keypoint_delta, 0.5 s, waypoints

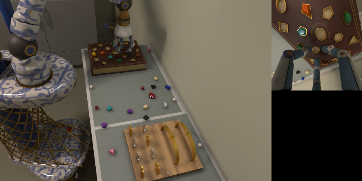R -24 611 902, 1 100 1, 74 -1 68, 36, tips 0 -26 147, 23 13 147, -22 13 147. Base. Camera 711, 5 72 70, 100 -7 0

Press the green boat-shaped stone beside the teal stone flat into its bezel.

R469506450506498491487500507t500500500i501501500m500500500 B500500500
